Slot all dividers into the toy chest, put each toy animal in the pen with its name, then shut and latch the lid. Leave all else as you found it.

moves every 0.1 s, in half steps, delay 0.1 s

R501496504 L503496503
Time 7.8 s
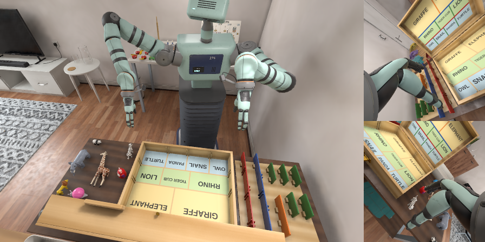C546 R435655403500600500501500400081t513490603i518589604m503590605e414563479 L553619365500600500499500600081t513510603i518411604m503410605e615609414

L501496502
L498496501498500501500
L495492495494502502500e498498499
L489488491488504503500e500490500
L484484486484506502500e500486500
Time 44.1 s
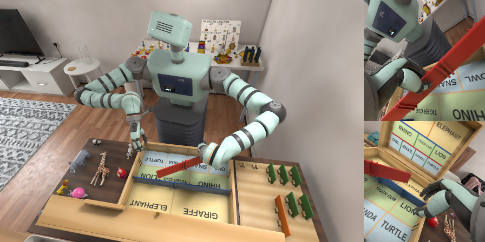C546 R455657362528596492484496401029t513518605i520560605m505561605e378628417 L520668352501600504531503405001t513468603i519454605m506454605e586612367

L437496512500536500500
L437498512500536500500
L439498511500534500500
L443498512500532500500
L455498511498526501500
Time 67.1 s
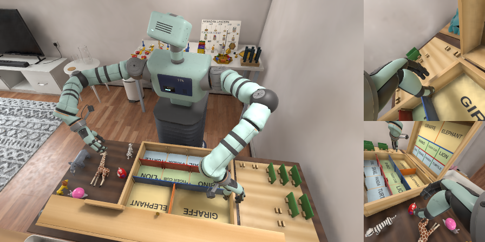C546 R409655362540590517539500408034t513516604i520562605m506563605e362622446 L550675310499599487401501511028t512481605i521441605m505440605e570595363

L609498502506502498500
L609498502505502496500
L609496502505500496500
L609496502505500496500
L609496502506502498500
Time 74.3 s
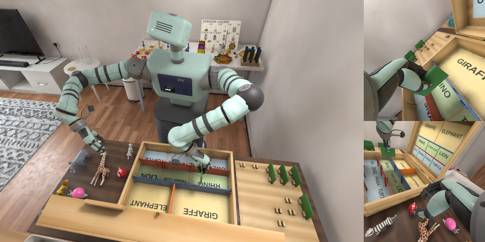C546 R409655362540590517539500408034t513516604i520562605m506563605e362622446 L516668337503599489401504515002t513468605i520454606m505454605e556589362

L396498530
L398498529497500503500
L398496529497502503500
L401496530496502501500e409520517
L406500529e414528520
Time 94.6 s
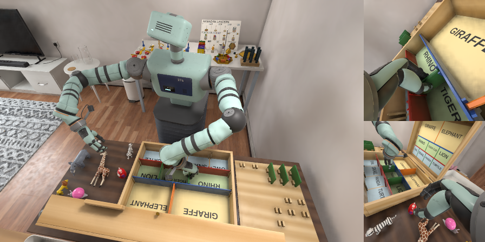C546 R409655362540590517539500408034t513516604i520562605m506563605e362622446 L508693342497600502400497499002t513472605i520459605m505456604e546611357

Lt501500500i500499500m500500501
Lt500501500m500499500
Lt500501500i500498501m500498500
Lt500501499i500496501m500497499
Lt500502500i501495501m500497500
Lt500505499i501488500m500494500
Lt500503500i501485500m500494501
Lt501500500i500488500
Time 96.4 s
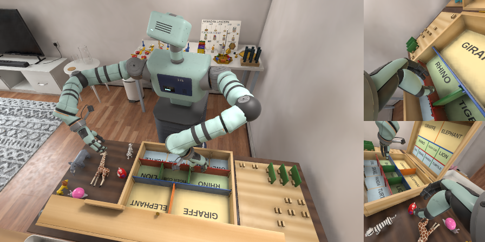C546 R409655362540590517539499408034t513516604i520562605m506563605e362622446 L516676342497600502400497500027t512480605i520441605m505441605e559598360

L606498507499504498500
L606500507499504496500
L606498507499504496500
L606498507499504496500
L606498507501506496500
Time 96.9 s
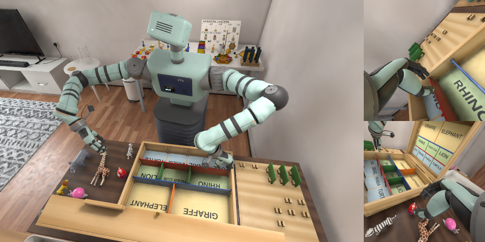C546 R409655362540590517539500408034t513516604i520562605m506563605e362622446 L544675344499600501400499504027t512480605i520441605m505441605e583594369

L606498507
L604498508499504498500
L604498508497506497500
L605496505
L604496506499504496500
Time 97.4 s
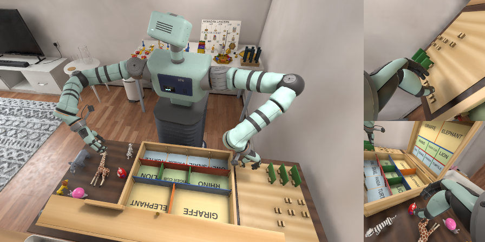C546 R410655362540590517539500408034t513516604i520562605m506563605e362622446 L574675345500600501400500509027t512480605i520441605m505441605e603593386

L604498508499506496500
L598504508499504496500
L585512507499502496500
L561522503
L532530501499502498500
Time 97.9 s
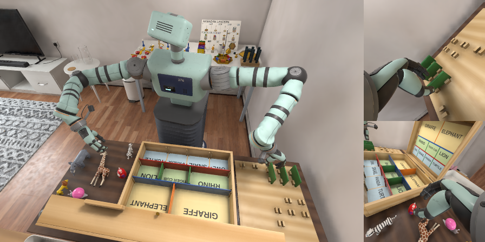C546 R410655362540590517539500408034t513516604i520562605m506563605e362622446 L602676347502600500401502513027t512480605i520441605m505441605e615596404

L511524501
L502510501
hold
hold
hold
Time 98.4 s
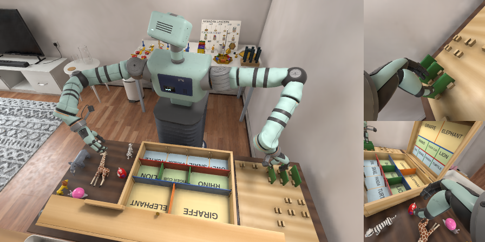C546 R410655362540590517539500408034t513516604i520562605m506563605e362622446 L608682347504600500401503514027t512480605i520441605m505441605e615597403

L499496502
L499508502498500501500t500494500i500505500m500505500
L499528502
L499540502i500505500
L496542501t500497499i499501500m500501500
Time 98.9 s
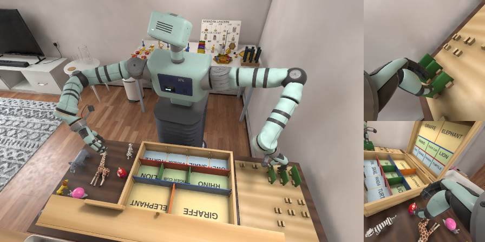C546 R410655362540590517539500408034t513516604i520562605m506563605e362622446 L608684347503600499401503514022t512478605i520443605m505443605e614597401

L499530502t501493498i499503499m500503499
L501510502t500499500i500501500m500501500
L499498502t500497499i500502499m500502499
Lt501494498i500504499m500503499
Lt500498501i500503501m500504501
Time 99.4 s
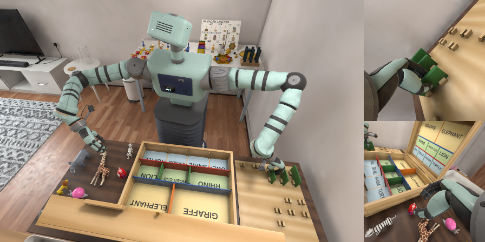C546 R410655362540590517539500408034t513516604i520562605m506563605e362622446 L608693347503600499401503514012t513472604i520447605m505447605e612599397

hold
Lt499501502i500503501m500503501
Lt500497501i500506500m500505500
Lt500495500i500506500m500506500
Lt500498500i500506500m500506500
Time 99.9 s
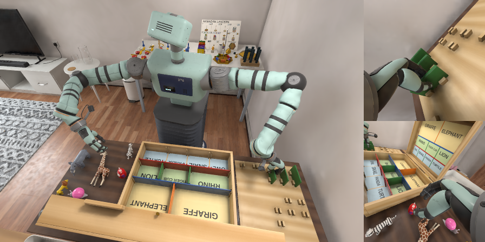C546 R410655362540590517539500408034t513516604i520562605m506563605e362622446 L608693347503600499401503514005t513469605i520452606m505452606e612599397

Lt500494498i499503499m500501499
Lt501489496i499504497m499502497
Lt501484494i498505497m499504497
Lt501486495
hold
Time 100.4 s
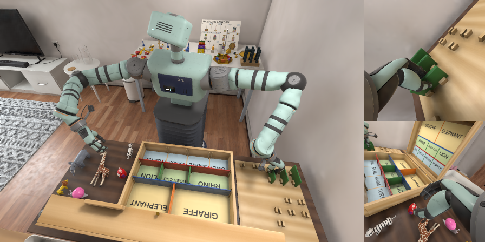C546 R410655362540590517539500408034t513516604i520562605m506563605e362622446 L608693347503600499401503514002t513468605i520454606m505453605e612599397

Lt502488496i499507497m500506497
hold
hold
hold
hold
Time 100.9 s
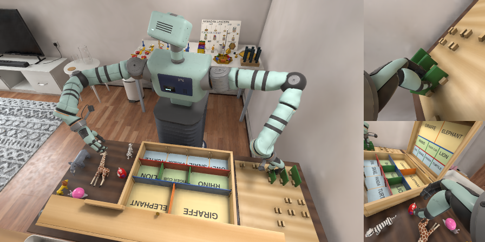C546 R410655362540590517539500408034t513516604i520562605m506563605e362622446 L608693347503600499401503514001t513468605i521454605m506454605e612599397

L499496502
hold
hold
L500476500
L500454500
L499436502
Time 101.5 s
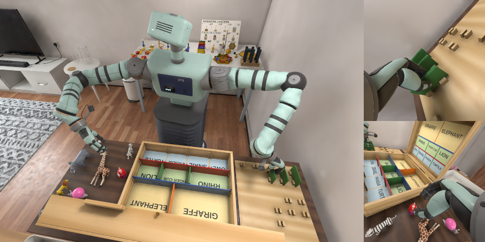C546 R410655362540590517539500408034t513516604i520562605m506563605e362622446 L608691347503600499401503514001t513468605i521454605m506453605e613598398

L497426505
L483418505
L464416506
L435444512
L407476518502500499500
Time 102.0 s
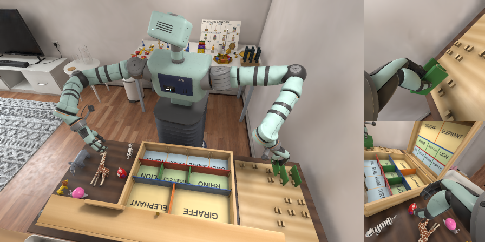C546 R410655362540590517539500408034t513516604i520562605m506563605e362622446 L604671348503600499401503514001t513468605i521454605m506453605e617596408

L395492519
L393496518
L393498520502500501500
L394498522
L396498521
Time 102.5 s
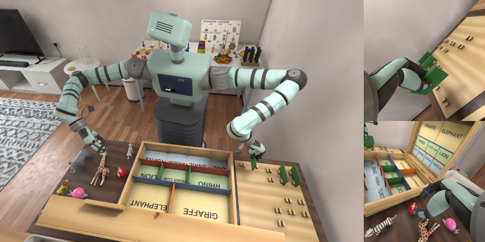C546 R410655362540590517539500408034t513516604i520562605m506563605e362622446 L576668352504600500401504514001t513468605i521454605m506453605e608594392

L395498519502500499500
L395498519
L393498520502500501500
L393498520
L394498522502500501500
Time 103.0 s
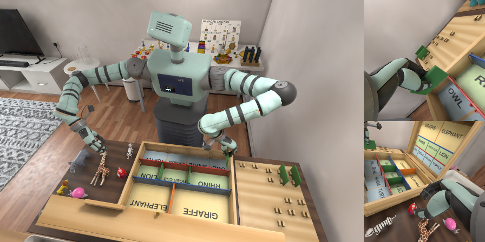C546 R409655362540590517539500408034t513516604i520562605m506563605e362622446 L547668357504600501401504514001t513468605i521454605m506453605e587594372

L394500522
L396500521502500501500
L395498519
L395498519
L396500521502502501500
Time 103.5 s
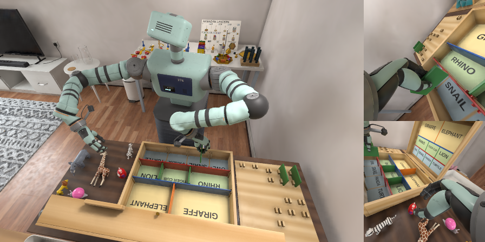C546 R409655362540590517539500408034t513516604i520562605m506563605e362622446 L521668362505600502401504515001t513468605i521454605m506453605e559598360

L396498521
L396498521e397520504
L398500521
L405500519501500502500
L419500517
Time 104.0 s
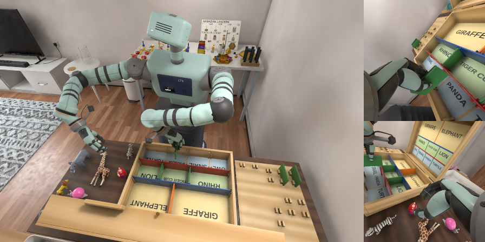C546 R409655362540590517539500408034t513516604i520562605m506563605e362622446 L489668367505600503401505515001t513468605i521454605m506453605e531601360

L446514513
L473524508
L491518505
hold
L502498501501500502500
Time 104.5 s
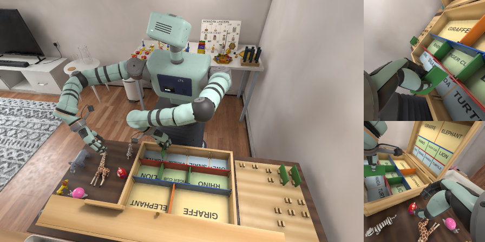C546 R409655362540590517539500408034t513516604i520562605m506563605e362622446 L476672370505600504401504515001t513468605i521454605m506453605e518605364

hold
L502500501
L502508499504496501500
L502516499507494502500
L502520499504496501500
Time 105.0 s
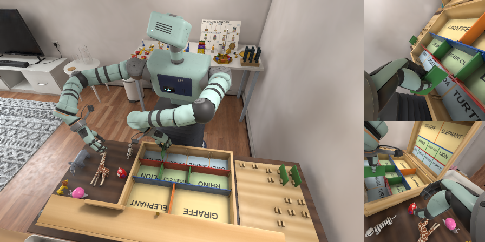C546 R409655362540590517539499408034t513516604i520562605m506563605e362622446 L476672370504600505401503515001t513468605i521454605m506453605e518606363

L502518501
L502510506
L502504508t503487495
L504502507
L504504505
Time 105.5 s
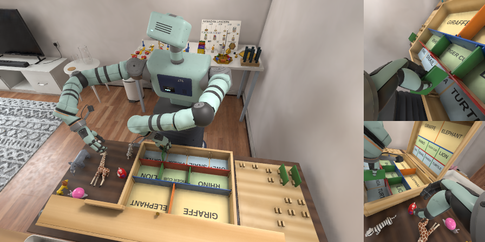C546 R409655362540590517539500408034t513516604i520562605m506563605e362622446 L476677370504600508401503512001t513468605i521454605m506453605e518610363

L502506501
L502506499
L502504501496500501500
L503504503494500502500
L504508505494500502500
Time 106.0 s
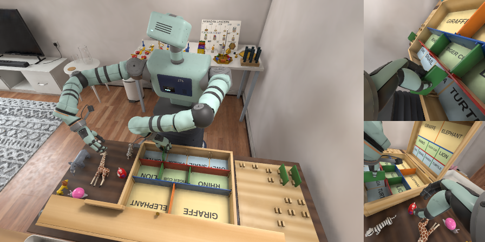C546 R409655362540590517539500408034t513516604i520562605m506563605e362622446 L476679370504600507401503512001t513468605i521454605m506454605e518611363

L504514505494500502500
L502526501e496530501
L502536501
L502540501
L502538501
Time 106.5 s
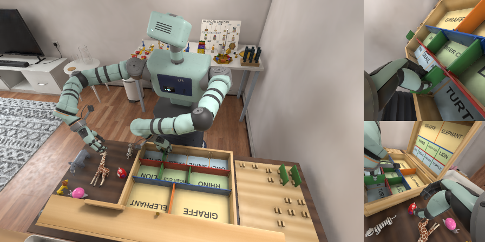C546 R409655362540590517539500408034t513516604i520562605m506563605e362622446 L476685371503600503401502512001t513467605i521454605m506453605e518617363

L501530502
L501520502
L502508501
L502502501t502489496i498508497
hold
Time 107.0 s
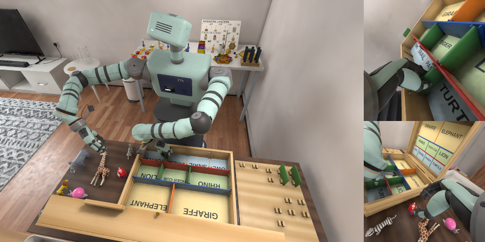C546 R409655362540590517539499408034t513516604i520562605m506563605e362622446 L476693371503600503401502512001t514467604i521454605m506453605e517622364

hold
Lt501494498i499504499m500503499
Lt500499500i499500500m500500501
Lt500501500i500499500m500499500
Lt500501500i500498500m500498500
Lt500502500i500498500m500498499
Lt500503500i500497500m500497500
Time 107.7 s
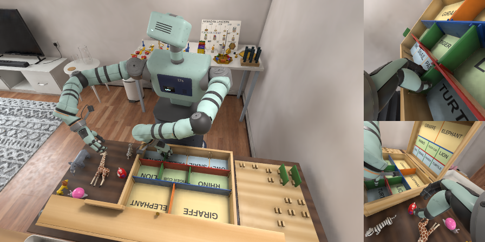C546 R409655362540590517539500408034t513516604i520562605m506563605e362622446 L476694371503600503401502512005t513469605i521451606m506451606e517622364

Lt500505500i500495500m500496500
hold
Li499498500
hold
hold
